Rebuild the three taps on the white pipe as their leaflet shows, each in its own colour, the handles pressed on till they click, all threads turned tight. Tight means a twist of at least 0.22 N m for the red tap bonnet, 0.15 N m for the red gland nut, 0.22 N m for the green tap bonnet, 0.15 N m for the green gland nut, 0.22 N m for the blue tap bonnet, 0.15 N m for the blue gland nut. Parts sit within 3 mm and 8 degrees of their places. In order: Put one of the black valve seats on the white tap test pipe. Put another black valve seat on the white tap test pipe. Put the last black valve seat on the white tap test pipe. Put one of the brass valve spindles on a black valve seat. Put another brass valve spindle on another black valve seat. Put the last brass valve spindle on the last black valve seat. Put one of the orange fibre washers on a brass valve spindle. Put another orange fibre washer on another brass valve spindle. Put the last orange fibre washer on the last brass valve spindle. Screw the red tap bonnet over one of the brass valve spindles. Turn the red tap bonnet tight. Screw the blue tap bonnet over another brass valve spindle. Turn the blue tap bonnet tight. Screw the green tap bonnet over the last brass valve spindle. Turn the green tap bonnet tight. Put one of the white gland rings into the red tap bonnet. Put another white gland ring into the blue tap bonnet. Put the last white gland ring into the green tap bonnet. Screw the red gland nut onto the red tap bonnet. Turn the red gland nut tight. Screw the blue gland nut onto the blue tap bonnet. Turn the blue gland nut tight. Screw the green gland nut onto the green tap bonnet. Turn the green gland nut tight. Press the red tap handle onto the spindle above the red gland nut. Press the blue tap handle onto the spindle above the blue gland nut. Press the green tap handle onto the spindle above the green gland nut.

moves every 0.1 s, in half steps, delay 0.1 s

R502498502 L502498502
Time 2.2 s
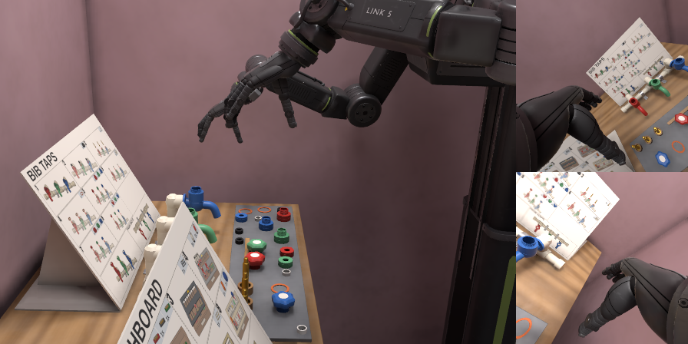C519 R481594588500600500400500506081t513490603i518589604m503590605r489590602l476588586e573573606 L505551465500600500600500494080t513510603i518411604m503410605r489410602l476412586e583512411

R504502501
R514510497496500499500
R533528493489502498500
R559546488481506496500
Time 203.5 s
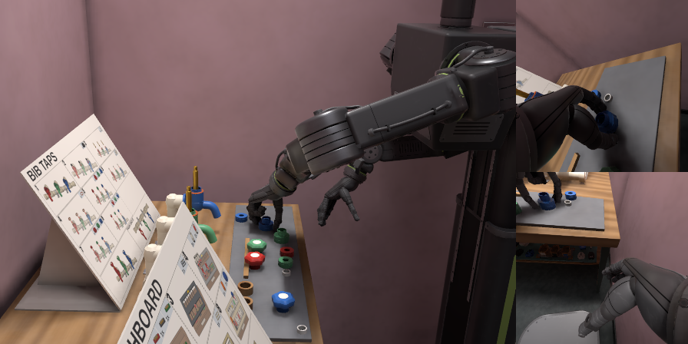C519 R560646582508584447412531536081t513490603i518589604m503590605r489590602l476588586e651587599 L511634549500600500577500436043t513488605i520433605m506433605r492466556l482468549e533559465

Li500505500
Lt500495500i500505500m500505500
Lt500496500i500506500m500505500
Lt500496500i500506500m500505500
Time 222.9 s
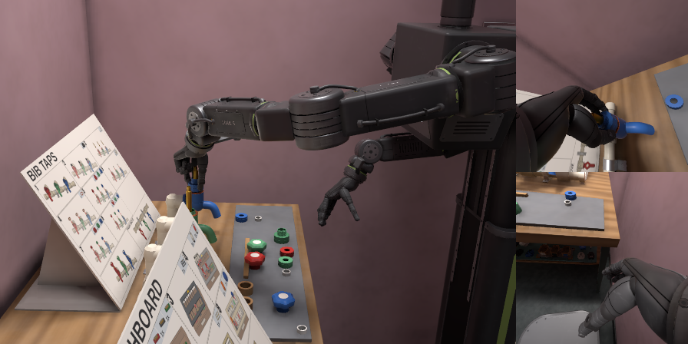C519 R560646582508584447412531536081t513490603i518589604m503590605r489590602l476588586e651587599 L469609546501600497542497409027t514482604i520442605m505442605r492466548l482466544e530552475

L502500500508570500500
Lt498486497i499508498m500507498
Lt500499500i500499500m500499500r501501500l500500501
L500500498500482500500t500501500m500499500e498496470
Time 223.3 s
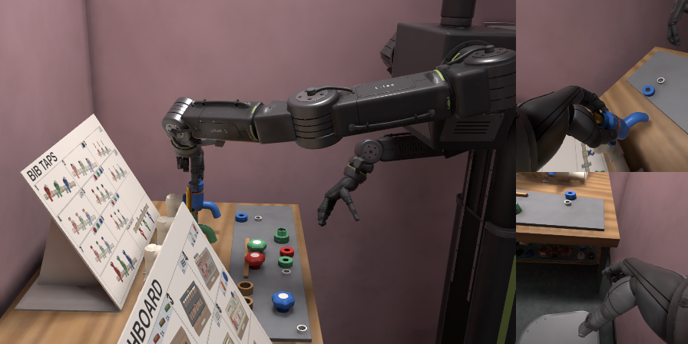C519 R560646582508584447412531536081t513490603i518589604m503590605r489590602l476588586e651587599 L469609546500600500497500400028t515482604i520442605m505442605r491465548l482466543e530554489

L500500498498442500500i500498500m500498500
L502500498498406500500t499501500i500498500m500498500
L505500497502386500500t499502500i500498500m500497500
L508498498504380501500i500498500
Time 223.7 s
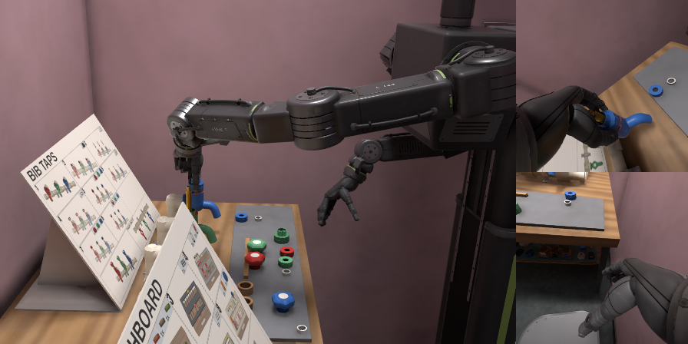C519 R560647582508584446412531536081t513490603i518589604m503590605r489590602l476588586e651587599 L468609546500600498520498402033t515485604i521439605m505440605r492466548l482466544e529553480

L508498500504374501500e499474465
L507498503504368501500r500500501e500494498
L502496502505360503500t499500500l500500501
L498494502503354505500t498499500i499501500m501501500r499500505l500501503e496508560
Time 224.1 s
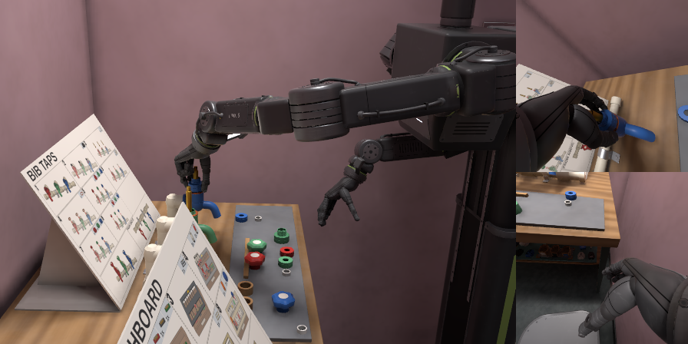C519 R560646582508584447412531536081t513490603i518589604m503590605r489590602l476588586e651587599 L469610545502600498578497438036t515486604i521437605m505437605r492466548l482466544e529548472

L498494500501350504500t498495500i499505500m501505500r499500507l500501506e496502591
L500496500501350504500e498500615
L502496500498378502500t499495500i500505500m500505500e502490610
L504496499498422502500t500500499i500505500m500500499
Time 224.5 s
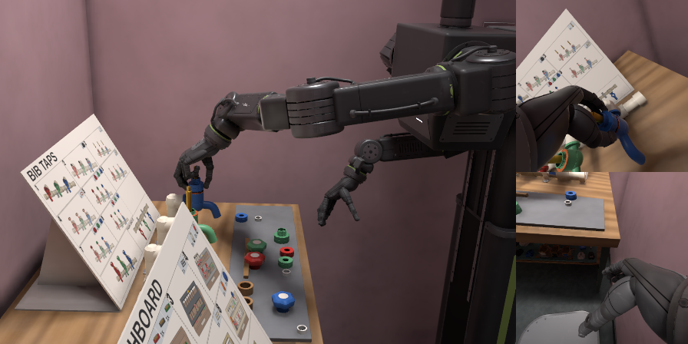C519 R560646582508584447412531536081t513490603i518589604m503590605r489590602l476588586e651587599 L469610546501600501599499514032t512484605i520440605m506440606r491467555l482467549e529549483

Lt502493499i500503499m499504498l501500500
Lt504481496i499508498m499510497r500500498l501500498
Lt505471491i498513496m499515495
Lt504470490i498514496m500516494r500500497
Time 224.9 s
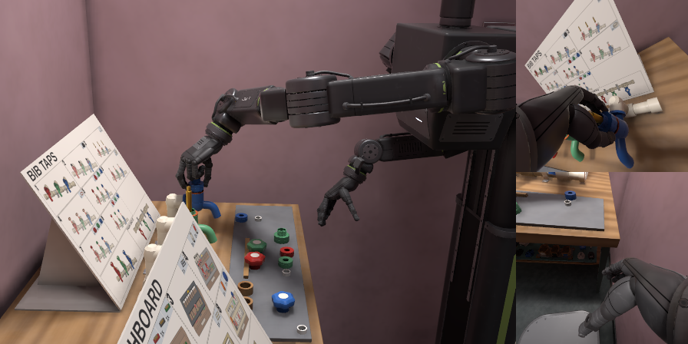C519 R560647582508584447412531536081t513490603i518589604m503590605r489590602l476588586e651587599 L469610546500600501589500546030t511483604i520442605m505440605r491466555l482467550e529548492

L502498500498510500500t504470490i498515496m500516494l501500498
L502498500500550500500i498515495r500500498
L502498500500596500500t503471490r500500498l500500498e495502415
L502498498500628500500r500500498l500500498
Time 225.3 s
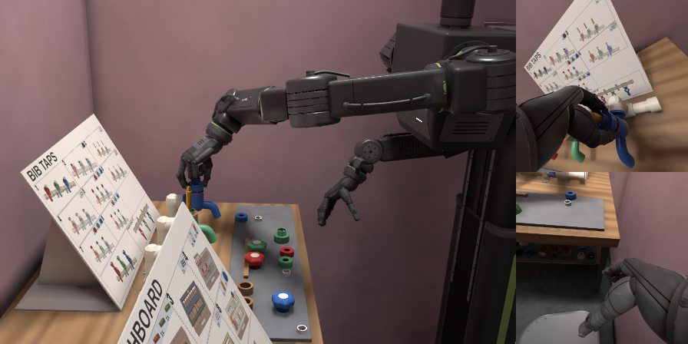C519 R560646582508584447412531536081t513490603i518589604m503590605r489590602l476588586e651587599 L469609546500600500590500544028t512482604i520442605m506441605r491467553l483467548e529548491

L502498500500642500500
L504498499500644500500r500500498l500500498
L504498499502640500500
L502498500502636502500
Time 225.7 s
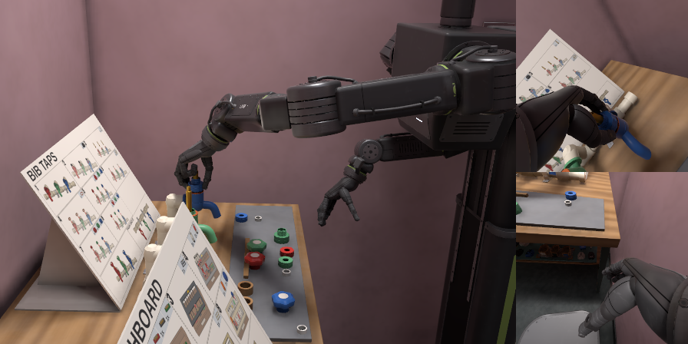C519 R560646582508584447412531536081t513490603i518589604m503590605r489590602l476588586e651587599 L469610546501600499594498467028t513482604i520442605m506441605r492467550l482467545e529548475

L500496498504632501500r500499498l500499499
L500496498504628501500
L500498498504626501500
L502498500506616499500
